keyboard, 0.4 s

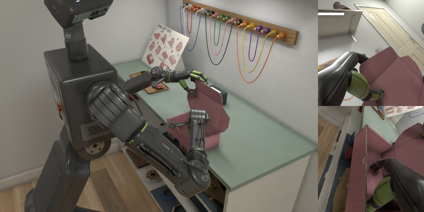R 144 780 1014, 17 98 5, -10 -4 99, 96, tips 15 -15 121, 23 101 125, 6 106 125, -10 40 66, -21 39 59. L 175 590 1147, 76 56 -34, -47 83 29, 67, tips 21 -6 124, 23 -88 125, 6 -86 125, -10 -40 66, -21 -39 60. Base. Camera 1614, -1 51 86, 100 2 0

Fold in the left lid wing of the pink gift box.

R> x8 L> a10 f6 s6 i9 e6 l13 x23 thumb 3 -18 -1 index -1 7 0 middle 0 7 -1 ring 0 0 -3 little 1 0 -4
